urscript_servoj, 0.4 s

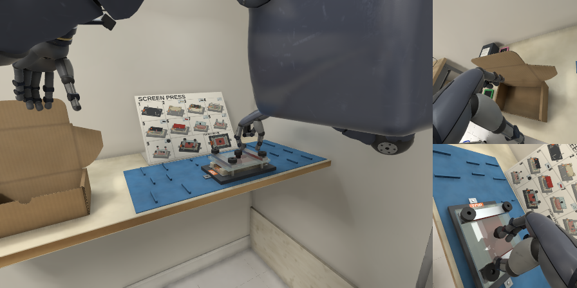R joints 13 27 -23 122 34 -82 0, 456 -135 91, 0 -1 -100, 79 61 -1, 35, tips 14 21 124, 24 72 126, 6 72 126, -10 40 66, -22 39 60. L joints 31 60 -14 128 41 -111 65, 463 374 267, 0 0 -100, -81 -58 0, 96, tips 15 12 123, 21 -106 124, 4 -106 125, -13 -107 122, -28 -104 102. Torso joints 759. Camera -114 298 301, 85 -45 -27, -48 -88 -3
servoj([0.2254, 0.4777, -0.4010, 2.1252, 0.5962, -1.4356, -0.0007]) # right
rq_move(161) # right
set_thumb([0.014, 0.021, 0.124]) # right
set_index([0.024, 0.072, 0.126]) # right
set_middle([0.006, 0.072, 0.126]) # right
set_ring([-0.010, 0.040, 0.066]) # right
set_little([-0.022, 0.039, 0.060]) # right
servoj([0.5451, 1.0440, -0.2365, 2.2366, 0.7160, -1.9357, 1.1312]) # left
rq_move(0) # left
set_thumb([0.015, 0.012, 0.123]) # left
set_index([0.021, -0.106, 0.124]) # left
set_middle([0.004, -0.106, 0.125]) # left
set_ring([-0.013, -0.107, 0.122]) # left
set_little([-0.028, -0.104, 0.102]) # left
set_torso([0.759])

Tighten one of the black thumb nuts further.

servoj([0.5390, 0.4365, -0.5385, 1.7266, 1.1040, -1.4707, -0.7146]) # right
rq_move(162) # right
set_thumb([0.015, 0.021, 0.124]) # right
set_index([0.024, 0.071, 0.126]) # right
set_ring([-0.010, 0.041, 0.067]) # right
set_little([-0.021, 0.039, 0.060]) # right
servoj([0.5428, 1.0447, -0.2357, 2.2358, 0.7161, -1.9337, 1.1310]) # left
